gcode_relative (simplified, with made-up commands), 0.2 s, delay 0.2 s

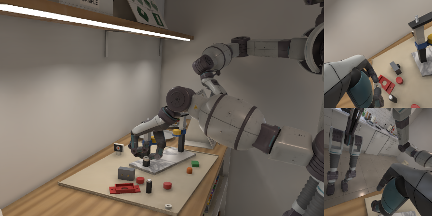R 476 -17 1032, 0 0 -100, -69 72 0, 17, tips 22 32 153, 23 84 154, 9 54 92. L 639 526 950, 0 1 -100, -100 -6 -1, 5, tips 24 -38 133, 27 -74 135, 9 -54 84. Base. Camera 303 1468 1327, 28 -94 -19, -95 -30 5

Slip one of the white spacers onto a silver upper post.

T1 G91 G1 X0.0 Y0.0 Z0.0 A0.0 B0.0 C0.0 S16.8
T2 G91 G1 X14.6 Y-40.8 Z23.3 A-0.1 B0.3 C-4.7 S2.4
